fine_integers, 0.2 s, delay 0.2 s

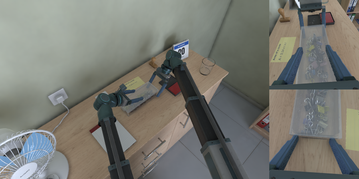R 710 -417 17, 0 58 -81, 100 0 0, 78. L 710 -289 87, 0 -85 -52, -100 0 0, 58. Camera 275 67 858, 48 -38 -79, -64 -77 -2
71009,-41732,1724,-18672,-18686,-6019,7789,70975,-28885,8746,15962,-16034,8963,5779

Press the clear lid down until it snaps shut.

71013,-41732,1709,-18667,-18686,-6047,7124,70984,-29633,7786,16322,-16369,8571,5779
